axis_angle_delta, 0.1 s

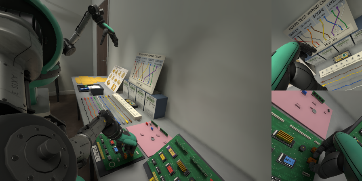R 322 -245 36, -1 -1 -100, 99 -14 -1, 4, tips 16 34 124, 16 59 125, 7 45 63, -10 42 56, -22 42 51. L 450 264 498, 0 0 -100, -100 0 0, 96, tips 15 12 123, 21 -106 124, 4 -106 125, -13 -107 122, -28 -104 102. Base. Camera 79 -610 478, 56 77 -31, 82 -57 9

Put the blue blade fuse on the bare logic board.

right position: 1.4 0.6 1.7; gripper: 0.5; thumb: 0.0 0.0 0.0; index: 0.0 0.0 0.0; middle: 0.0 0.0 0.3; ring: 0.0 -0.1 0.4; little: 0.0 -0.2 0.2
left position: 0.0 0.0 0.0
base: 0.0 0.0 0.0
